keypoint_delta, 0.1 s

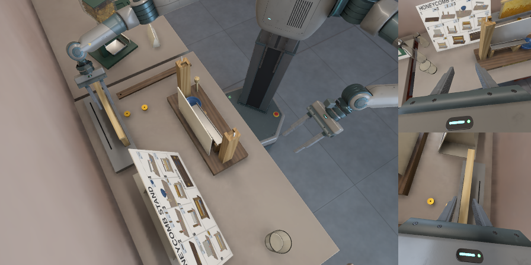R -427 1012 620, 27 84 -47, -87 0 -50, 47. L 363 870 372, -62 72 -31, -40 5 91, 66. Base. Camera 1178, 1 91 42, 100 -1 0

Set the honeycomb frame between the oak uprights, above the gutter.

R499501500477499485525499513 L500500500 B500500500
